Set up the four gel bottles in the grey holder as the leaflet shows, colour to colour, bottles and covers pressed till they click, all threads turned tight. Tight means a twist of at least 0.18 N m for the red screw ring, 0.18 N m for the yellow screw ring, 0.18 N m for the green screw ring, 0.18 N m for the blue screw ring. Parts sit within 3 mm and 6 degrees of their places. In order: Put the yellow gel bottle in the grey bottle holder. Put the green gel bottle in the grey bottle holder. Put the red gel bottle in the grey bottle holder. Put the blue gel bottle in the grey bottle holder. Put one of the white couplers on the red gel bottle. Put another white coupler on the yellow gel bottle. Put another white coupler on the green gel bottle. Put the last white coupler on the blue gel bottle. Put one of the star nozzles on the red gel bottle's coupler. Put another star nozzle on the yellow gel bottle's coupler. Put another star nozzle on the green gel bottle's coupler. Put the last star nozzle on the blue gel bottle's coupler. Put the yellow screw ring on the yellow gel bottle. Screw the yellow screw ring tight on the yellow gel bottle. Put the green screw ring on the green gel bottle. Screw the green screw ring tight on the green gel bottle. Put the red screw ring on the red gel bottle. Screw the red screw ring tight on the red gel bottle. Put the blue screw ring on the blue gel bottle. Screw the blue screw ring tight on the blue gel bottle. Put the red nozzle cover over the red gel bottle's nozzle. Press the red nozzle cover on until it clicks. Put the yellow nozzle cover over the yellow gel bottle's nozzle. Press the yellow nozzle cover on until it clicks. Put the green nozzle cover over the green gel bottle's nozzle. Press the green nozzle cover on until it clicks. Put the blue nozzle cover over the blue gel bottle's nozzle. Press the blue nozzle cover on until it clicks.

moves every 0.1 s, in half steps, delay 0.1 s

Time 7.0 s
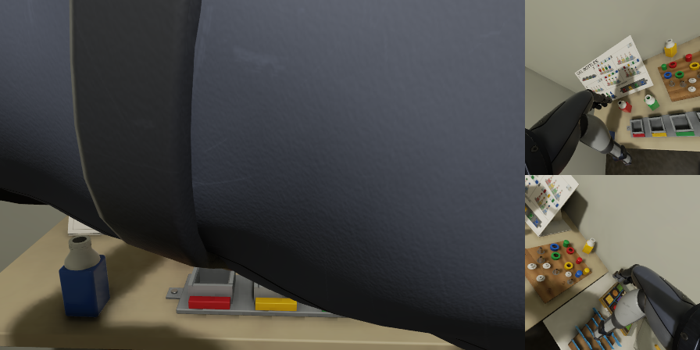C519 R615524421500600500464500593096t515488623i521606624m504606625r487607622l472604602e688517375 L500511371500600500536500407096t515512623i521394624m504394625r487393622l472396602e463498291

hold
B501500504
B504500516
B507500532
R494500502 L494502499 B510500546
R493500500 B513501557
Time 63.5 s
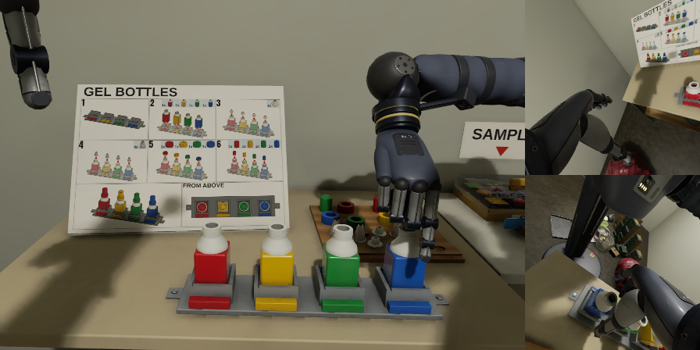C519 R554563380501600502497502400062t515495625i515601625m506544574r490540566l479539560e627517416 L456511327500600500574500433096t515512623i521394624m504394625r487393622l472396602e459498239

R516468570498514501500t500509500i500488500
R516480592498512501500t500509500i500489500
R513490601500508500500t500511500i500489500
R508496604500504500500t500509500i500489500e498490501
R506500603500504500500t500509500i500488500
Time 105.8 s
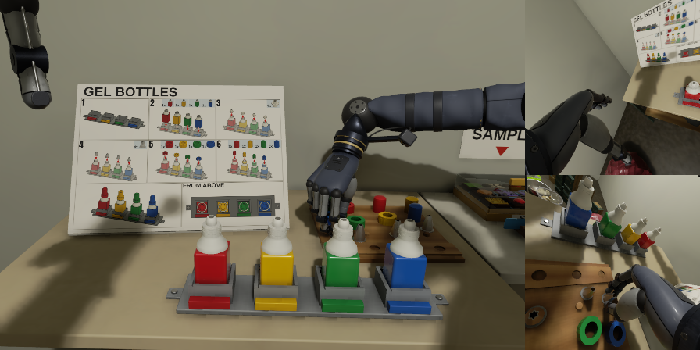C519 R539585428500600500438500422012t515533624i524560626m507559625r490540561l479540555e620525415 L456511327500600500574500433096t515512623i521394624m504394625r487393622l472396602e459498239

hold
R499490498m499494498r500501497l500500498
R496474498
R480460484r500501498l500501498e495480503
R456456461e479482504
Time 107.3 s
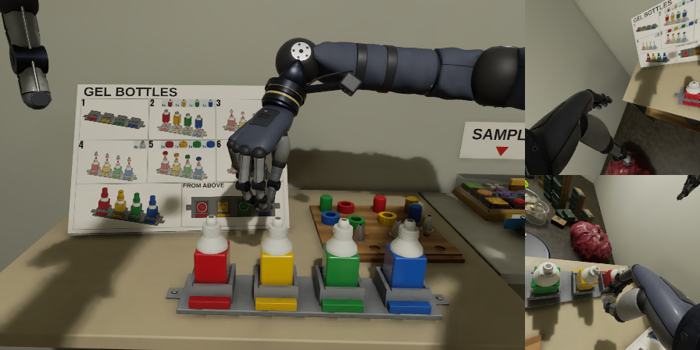C519 R501557396500600500438500422011t515533624i524560626m506559625r490543556l478541551e591514413 L456511327500600500574500433096t515512623i521394624m504394625r487393622l472396602e459498239

R432458442
R434462442e433474474
R448480455e449480476
R472508475
R492522491
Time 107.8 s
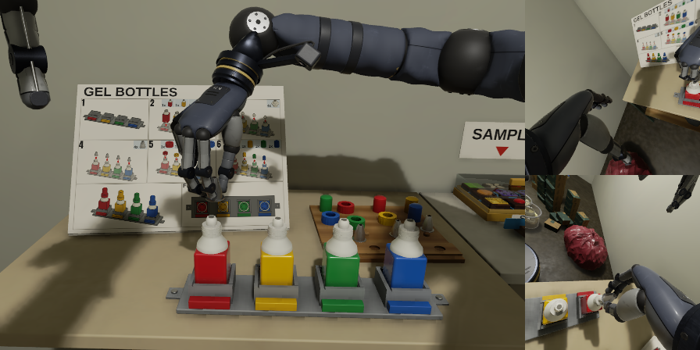C519 R486551383500600500438500422011t515533624i524560626m506559625r490543556l478541551e577510407 L456511327500600500574500433096t515512623i521394624m504394625r487393622l472396602e459498239

hold
hold
R500500500
hold
hold
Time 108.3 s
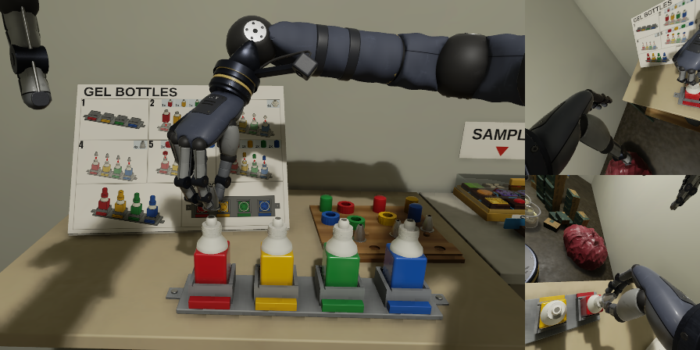C519 R486553382500600500438500422011t515533624i524560626m506559625r490543556l478541551e577511407 L456511327500600500574500433096t515512623i521394624m504394625r487393622l472396602e459498239

hold
hold
hold
R501508502
R499518503
R499522503
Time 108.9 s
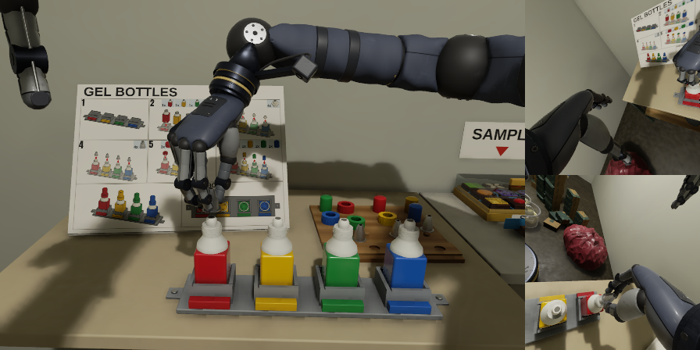C519 R486555383500600500438500422011t515533624i524560626m506559625r490543556l478541551e577512407 L456511327500600500574500433096t515512623i521394624m504394625r487393622l472396602e459498239

R500520500
R502516499
R502514499
hold
hold
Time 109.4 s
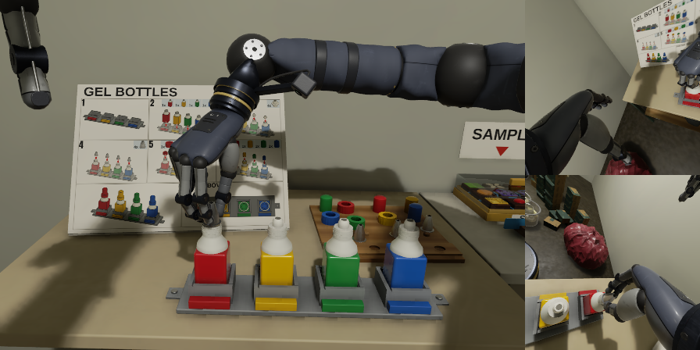C519 R486559383500600500438500422011t515533624i524560626m506559625r490543556l478541551e577514407 L456511327500600500574500433096t515512623i521394624m504394625r487393622l472396602e459498239

hold
hold
Rt502510498m500495498
Rt501504499i500497499m500498499
Rt500499500i500501500m500501500
